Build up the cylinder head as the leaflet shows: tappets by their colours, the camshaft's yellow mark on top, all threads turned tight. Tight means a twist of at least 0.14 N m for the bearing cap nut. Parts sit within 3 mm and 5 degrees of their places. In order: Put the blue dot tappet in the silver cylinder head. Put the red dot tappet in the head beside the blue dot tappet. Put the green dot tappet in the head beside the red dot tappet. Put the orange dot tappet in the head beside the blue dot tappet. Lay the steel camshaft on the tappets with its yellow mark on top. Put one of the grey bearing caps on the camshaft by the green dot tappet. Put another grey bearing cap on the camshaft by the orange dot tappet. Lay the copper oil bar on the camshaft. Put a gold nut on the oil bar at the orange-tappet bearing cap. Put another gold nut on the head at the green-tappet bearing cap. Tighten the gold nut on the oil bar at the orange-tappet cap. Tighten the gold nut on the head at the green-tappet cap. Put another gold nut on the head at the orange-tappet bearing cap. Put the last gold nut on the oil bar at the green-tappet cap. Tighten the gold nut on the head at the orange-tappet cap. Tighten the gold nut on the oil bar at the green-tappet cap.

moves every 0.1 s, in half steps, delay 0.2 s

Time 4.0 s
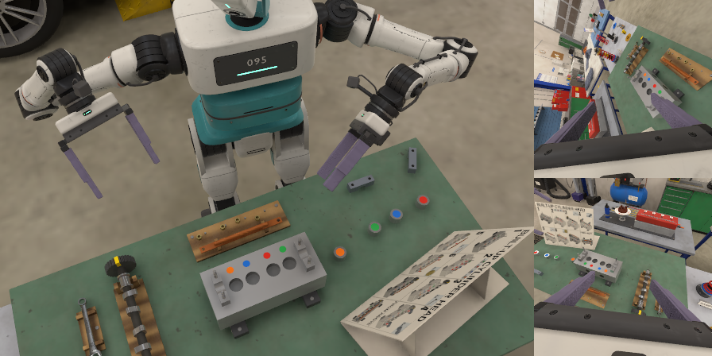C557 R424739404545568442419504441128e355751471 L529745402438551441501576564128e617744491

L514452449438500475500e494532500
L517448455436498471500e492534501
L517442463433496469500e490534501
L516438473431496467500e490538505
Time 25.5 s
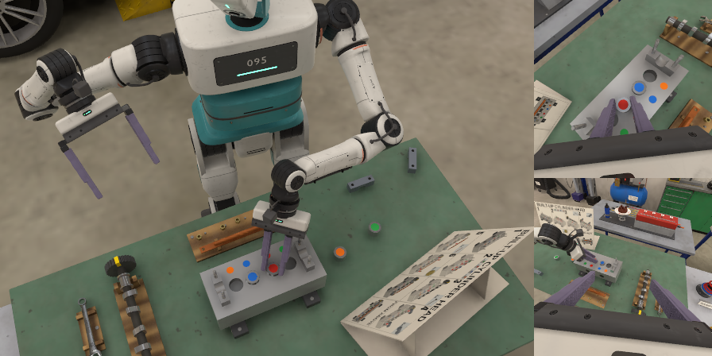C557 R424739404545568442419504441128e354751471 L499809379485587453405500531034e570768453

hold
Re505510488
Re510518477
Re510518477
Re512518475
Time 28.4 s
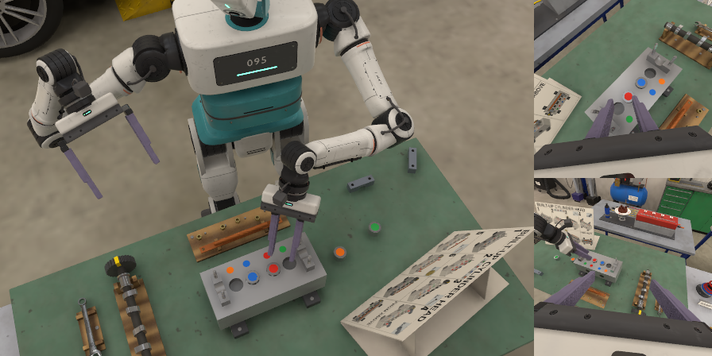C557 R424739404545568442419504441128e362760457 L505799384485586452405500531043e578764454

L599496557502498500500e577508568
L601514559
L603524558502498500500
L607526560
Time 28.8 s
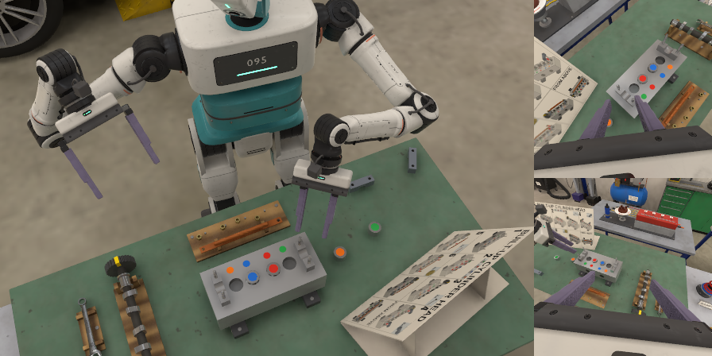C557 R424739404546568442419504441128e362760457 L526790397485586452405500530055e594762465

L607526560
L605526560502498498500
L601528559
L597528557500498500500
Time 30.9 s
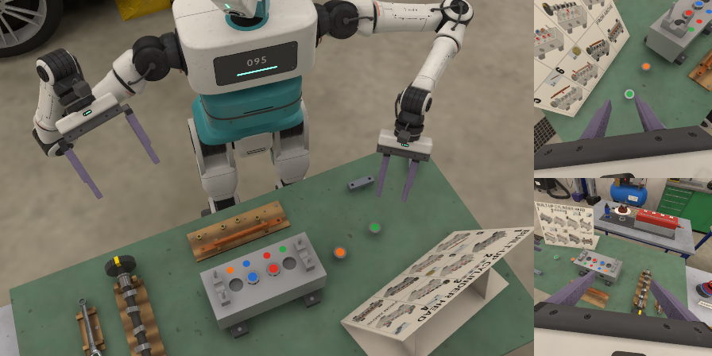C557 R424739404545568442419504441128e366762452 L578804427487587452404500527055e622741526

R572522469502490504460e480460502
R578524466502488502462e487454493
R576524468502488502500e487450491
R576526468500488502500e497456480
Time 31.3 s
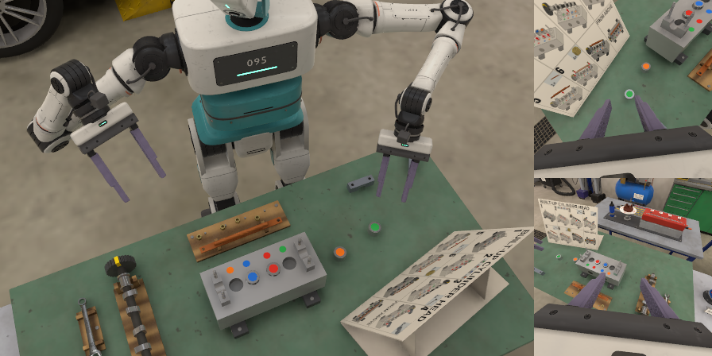C557 R435743399547570446422503437073e363757453 L578804427487587452404500527055e622742526

R580528468500488500500e528488450
R590530467502488500500
R600536468502486502500
R608542472502484504500
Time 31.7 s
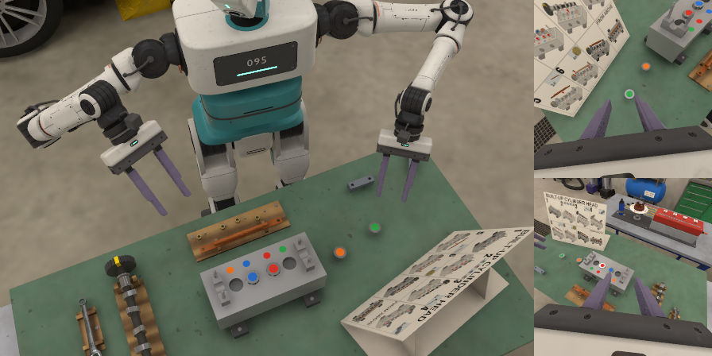C557 R451749392550572451428503431054e364749446 L578804427487587452404500527055e622742526

R611546478500484504500
R609548482500486504500
R608552490502486504500
R610556496502484504500
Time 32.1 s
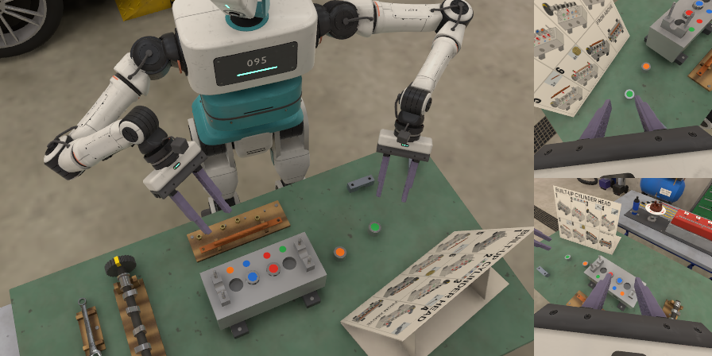C557 R474758386553574459436503423054e382756429 L578804427487587452404500527055e622742526

R609556504500484502500
R603558512500484502500
R602562520502484504500
R602564526502484504500
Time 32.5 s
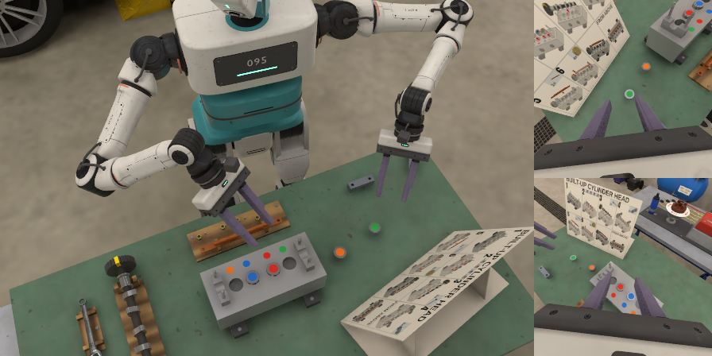C557 R497770385555577466445502416054e400761421 L578804427487587452404500527055e622742526

R601566535500484504500
R597568541500484504500
R594568545500486504500
R590566547502486504500
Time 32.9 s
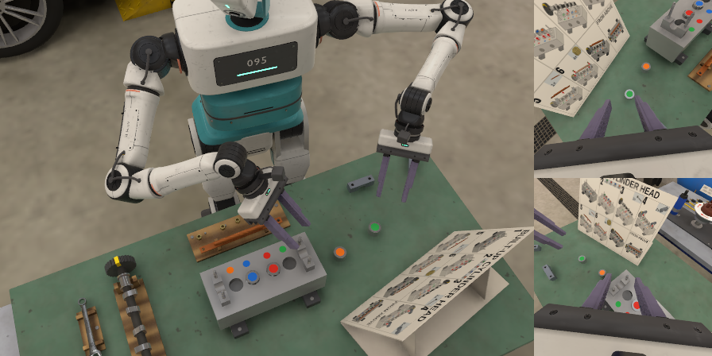C557 R519783390556579474456501410054e417766418 L578804427487587452404500527055e622742526

R586566552502484504500
R586568556500484504500e570528521
R585568558500484504500
R583566558500484504500
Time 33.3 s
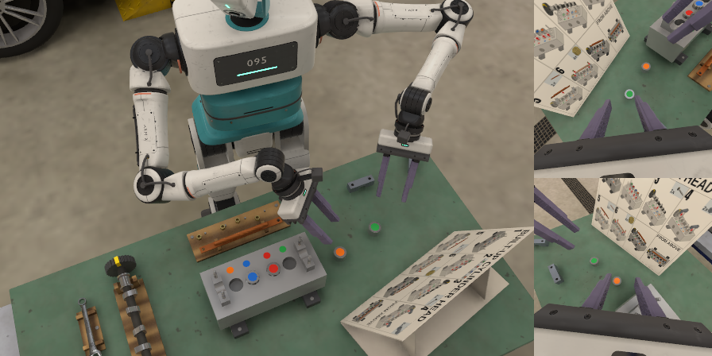C557 R539798400555581481466501406054e432771420 L578804427487587452404500527055e622742526

R576562554500486502500
R568560553500488502500
R553546540500490502500
R534528526500494502500
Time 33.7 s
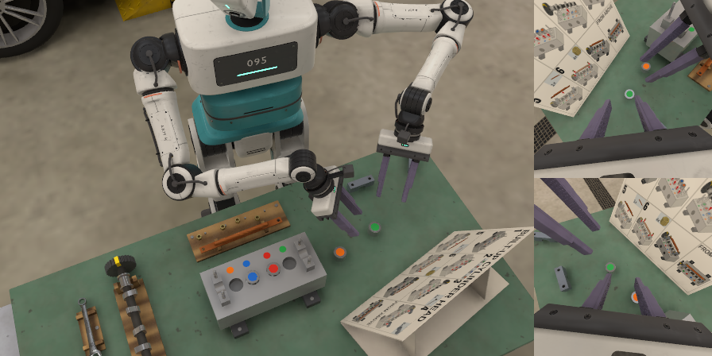C557 R557812413554583487477500403054e447775425 L578804427487587452404500527055e622742526

R517514513
hold
hold
R504506500502498500500
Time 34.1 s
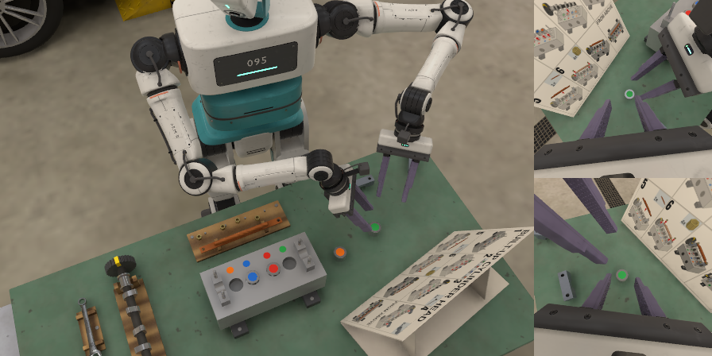C557 R565819419553584490482500402054e455776429 L578804427487587452404500527055e622742526

R510516499
R516526499
R520532498500500498500
R522534496
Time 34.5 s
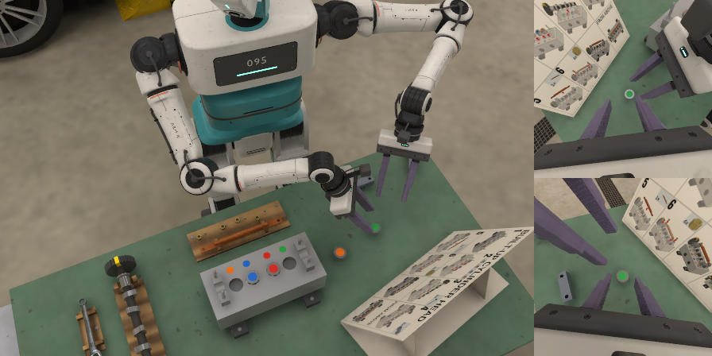C557 R566821419553584491483500401054e456776429 L578804427487587452404500527055e622742526

R520530497
R514520497
R508512497
R504506500
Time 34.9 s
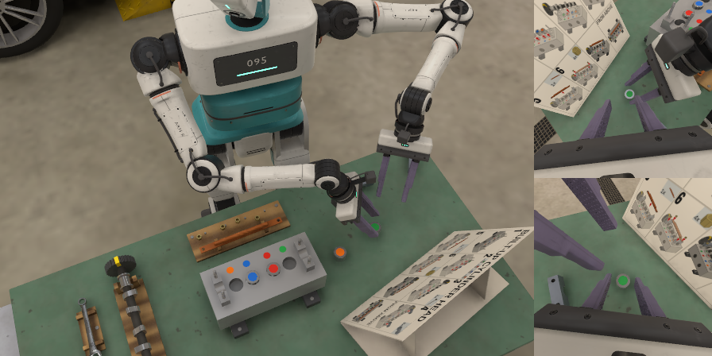C557 R571828419554584491483501401054e460777432 L578804427487587452404500527055e622742526

hold
hold
hold
R500500500500500500460
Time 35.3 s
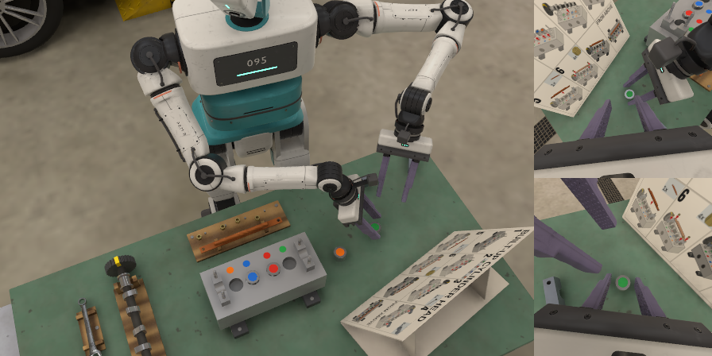C557 R572830418554584491483500401054e461777433 L578804427487587452404500527055e622742526

R500500500500500500460
R500500500500500500460
hold
hold
R500500500500500500466
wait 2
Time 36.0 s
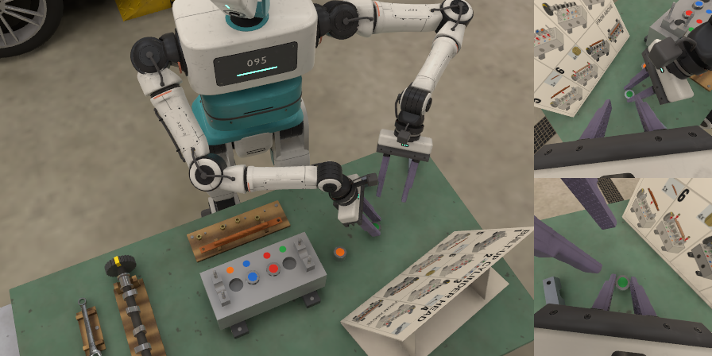C557 R572830418554584491483500401034e461777433 L578804427487587452404500527055e622742526

R500496500
R498488498
R492474495500498500500
R479458488500496500500
R462442479500494500500
R446434470500490500500
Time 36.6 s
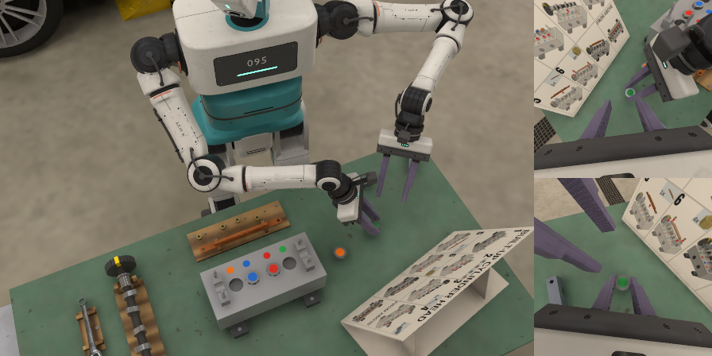C557 R570826418554584492484500401034e460777432 L578804427487587452404500527055e622742526

R435430463500488502500e447480466
R429426459502488502500
R425424458500488500500
R425428458500486500500
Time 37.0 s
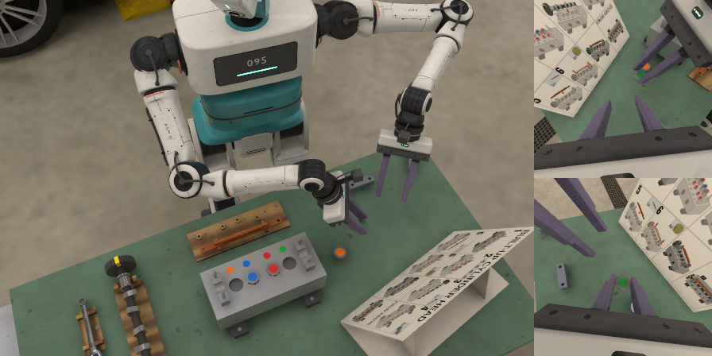C557 R560814412554584495490500401034e450773425 L578804427486587452404500528055e622741526

R425428458500486502500
R425426458500488502500
R424428456500488500500
R422434456500486500500
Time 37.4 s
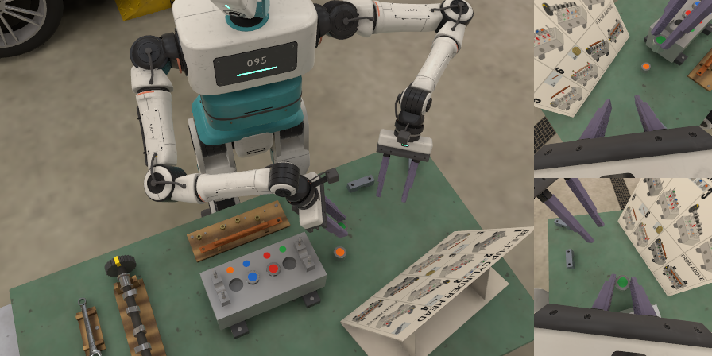C557 R542795401554584500501500400034e438766418 L578804427487587452404500527055e622741526

R420454456500486502500
R420482456500488502500
R429518459502488500500
R439552466502488500500e463526513
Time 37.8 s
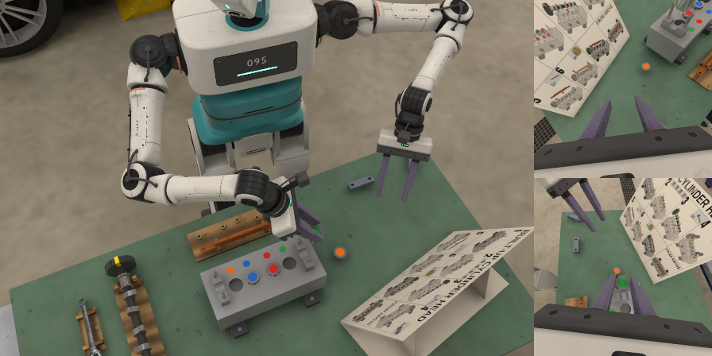C557 R525784392554584506511500401034e426759414 L578804427487587452404500527055e622741526

R456574475500490500500
R471578484498492502500
R483564493498494502500
R494540496
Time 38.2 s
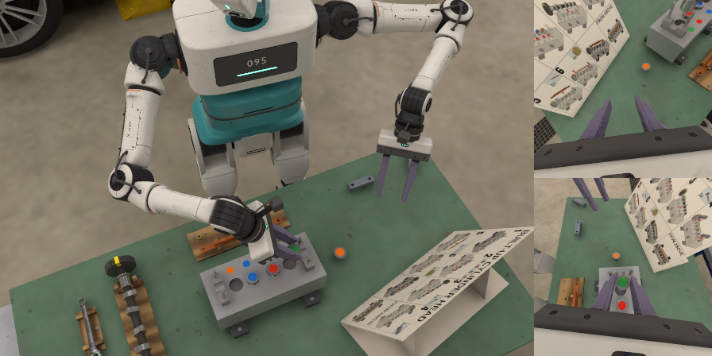C557 R513795385554584511519500402034e418763416 L578804427487587452404500527055e622742526

R498520498
R500506500500500500500
hold
hold
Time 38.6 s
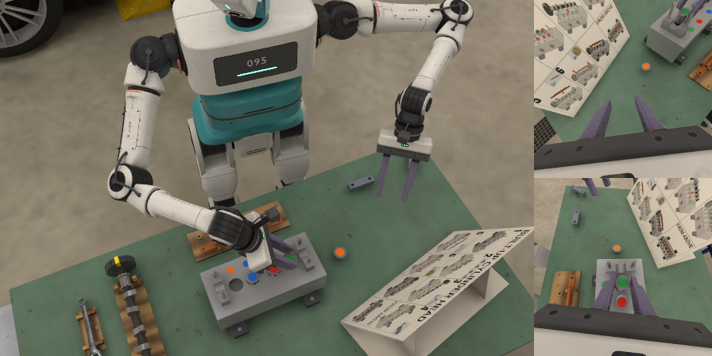C557 R511803385553584511521500402034e416766418 L578804427487587452404500527055e622742526

hold
R500500504500500498500
R500502504
R500506502500500498500
R500510500
R500510500
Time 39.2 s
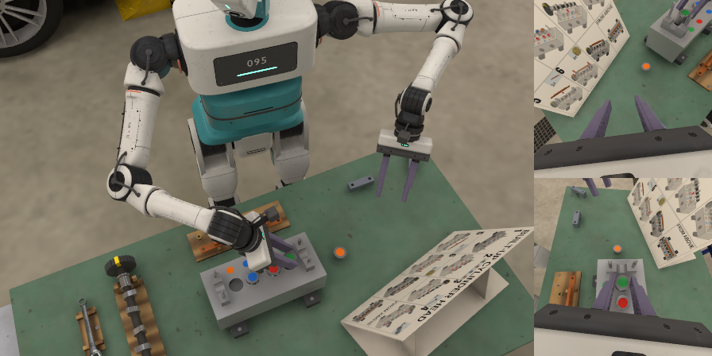C557 R511803385554584511521500402034e415767419 L578804427487587452404500527055e622742526

R500510500
R500510500
R500512500
R500516500
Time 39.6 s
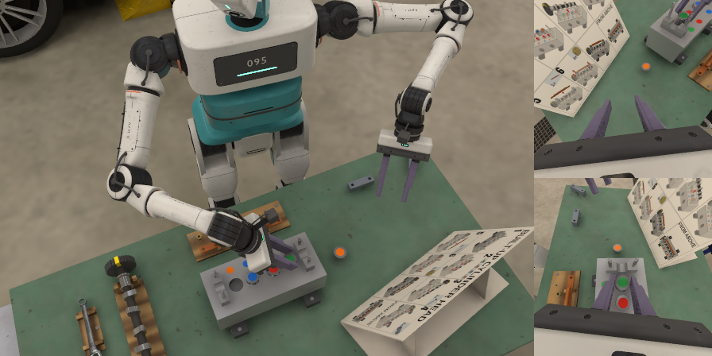C557 R511805385554583511521499402034e415768419 L578804427487587452404500527055e622742526

R500512500
R500510500
R500506500
R500502500
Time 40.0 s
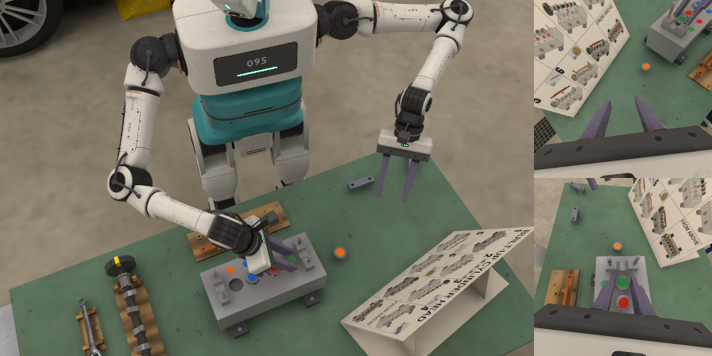C557 R511808385554583511521500402034e415769420 L578804427487587452404500527055e622742526

hold
hold
R500500500500500500510
R500500500500500500508
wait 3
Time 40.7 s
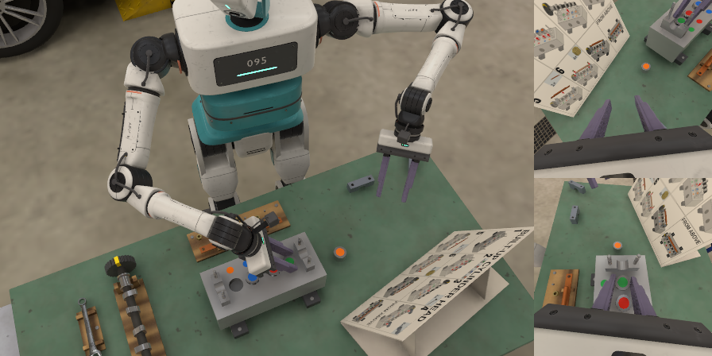C557 R511809385554583511521500402034e415769420 L578804427487587452404500527055e622742526

hold
R498496500 L494500496
R494490498 L481502487
R480480496500494502500 L460508473
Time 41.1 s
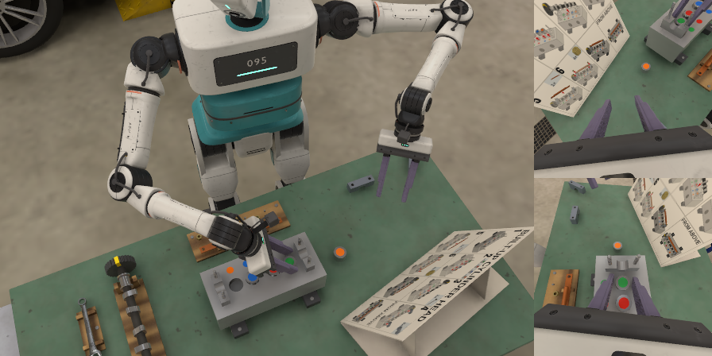C557 R511809385554583511521500402042e415769420 L578804427487587452404500527055e622742526

R461470493500486504500 L439516457e486570425
R439464491499476508503 L422524444
R415462488497462512500 L411536439
R397462486495452516500 L411546441
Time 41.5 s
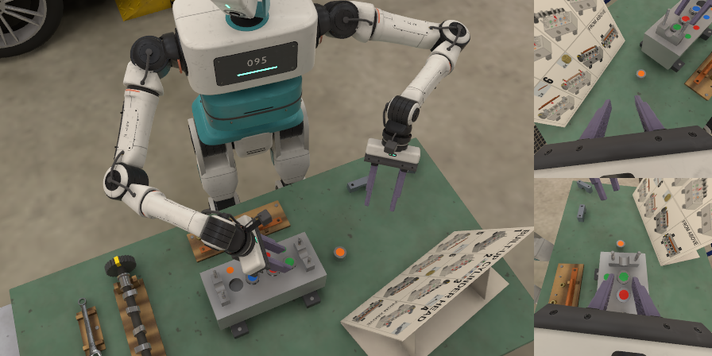C557 R505804384551585515528500404042e413766419 L568806419486587452404500528055e620752516

R387462484493446519500 L422548446
R385464485491444517500e479438486 L439542458
R385466485489444517500e469424488 L460530473
R384472481487444515500e464424495 L479516486
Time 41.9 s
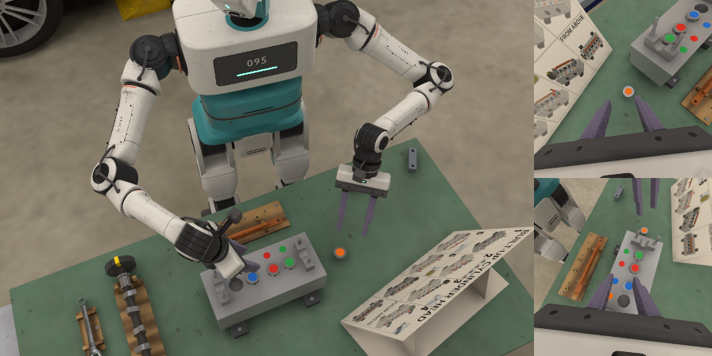C557 R483795381534590526560500420045e410756416 L550816407487587452404500528055e610769496

R386484479487444515500e462430503
R388504478487444513500e457444511 L498500500
R390522478485444511500e453470518
R392538478483444507500
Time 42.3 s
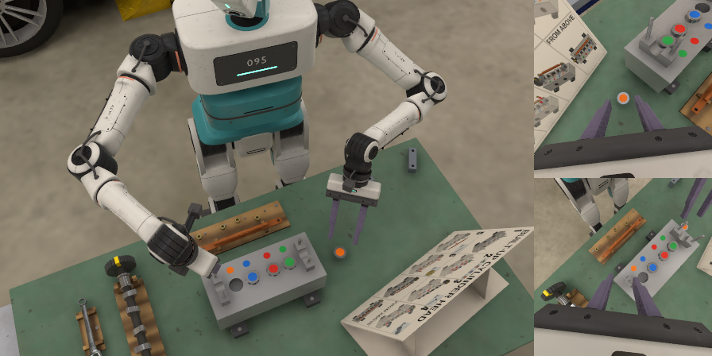C557 R458791377513596527588502452045e402741415 L546819404487587452404500527055e606773491

R394546476482444505500
R394552476482442505500
R396554474480442503500
R402550475482446501500
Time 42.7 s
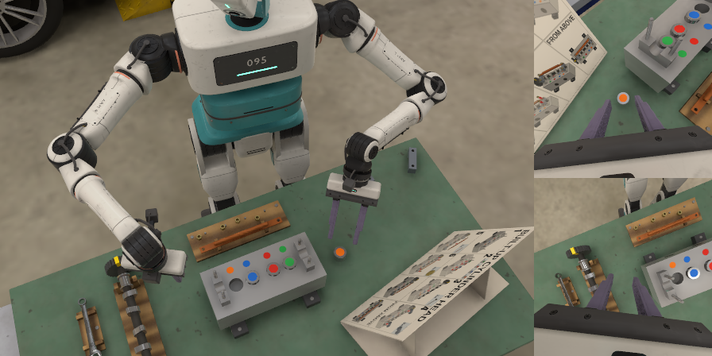C557 R434799372499599516600503491045e391738419 L546819404487587452404500527055e606773491

R414542478484452499500
R435532483488462499500
R455522489492474501500
R475512494494486500500
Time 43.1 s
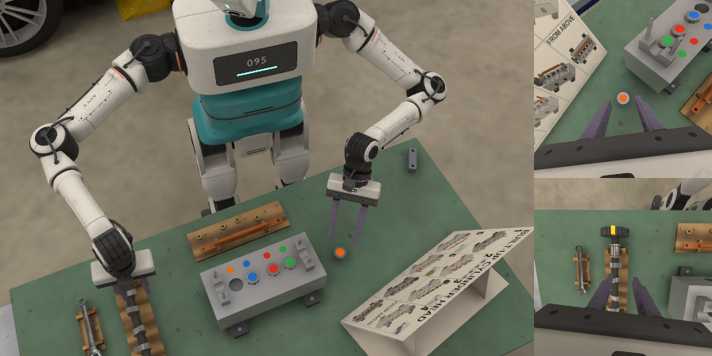C557 R414809367495600502596504529045e378740428 L546819404487587452404500527055e606773491

R492506497
hold
hold
hold
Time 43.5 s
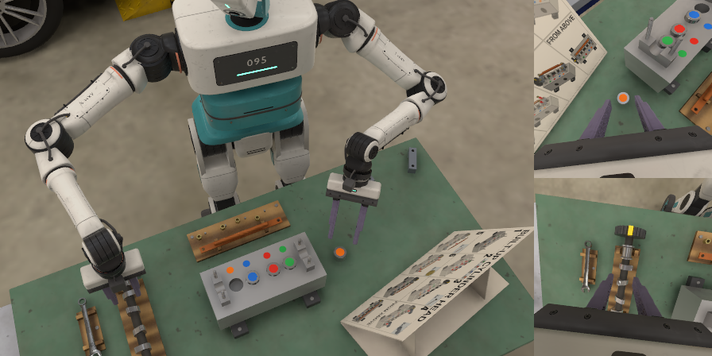C557 R409812366495600498593505537045e375741432 L546819404487587452404500527055e606773491

R500510502 L500508496
R500524502 L497518492500498500500
R500540500 L497528486
R500548500 L497534482
R500548500 L495536482
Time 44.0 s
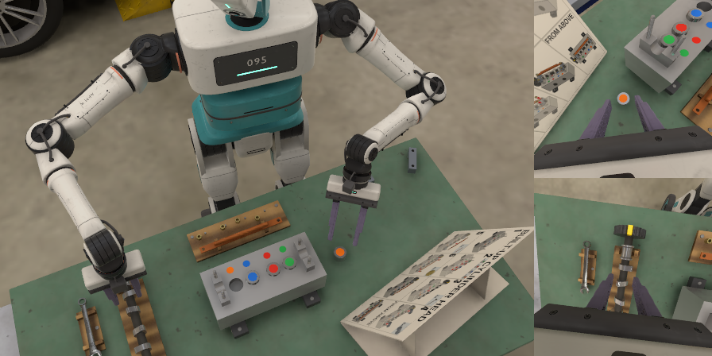C557 R410813366495600498593505537045e375741432 L546820404487587452404500527055e605774490

R498542500 L495532482
R498530500 L497522486
R498520500 L497514492
hold
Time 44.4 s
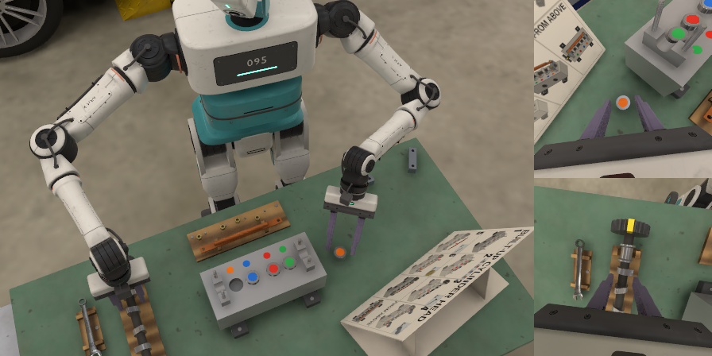C557 R409824366495600498593505537045e376745431 L545828400487587452404500527055e602777489

R500502500
L500500500
hold
L500500500500500502460
L500500500500500502460
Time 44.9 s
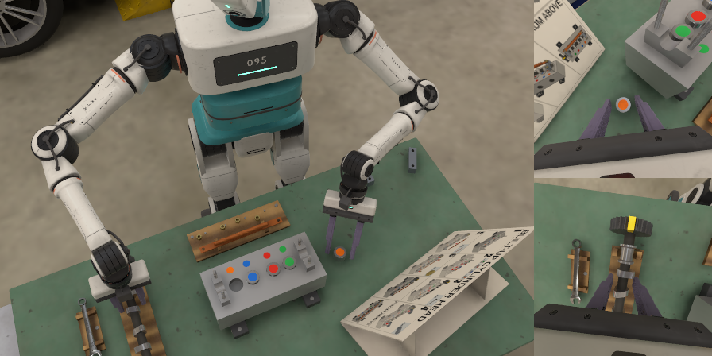C557 R409827366495600498593505537045e376746431 L544830399487587452404500527055e601777488

L502500500500500500460
hold
hold
L500500500500500500466
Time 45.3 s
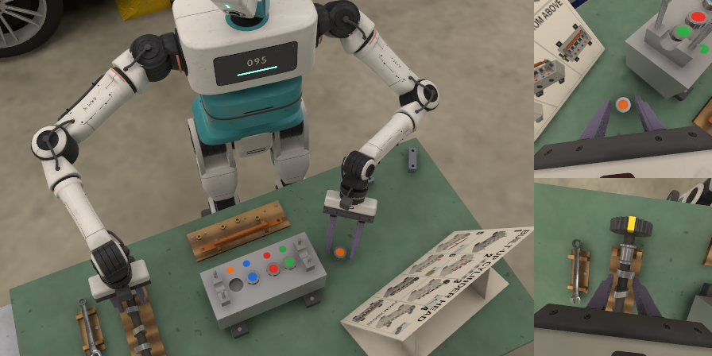C557 R409827366495600498593505537045e376746431 L544830399486587452404500527055e601777489

L500498500
L500492500
L498478498500502500500
L492454497500506500500
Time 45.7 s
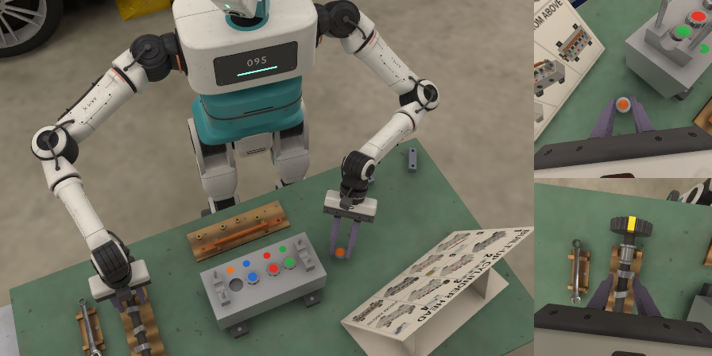C557 R409827366495600498593505537045e376746431 L544830399486587452404500527034e601777489

L483430493500510500500
L473410490500516500500
L463398485500520500500
L456390481500522500500
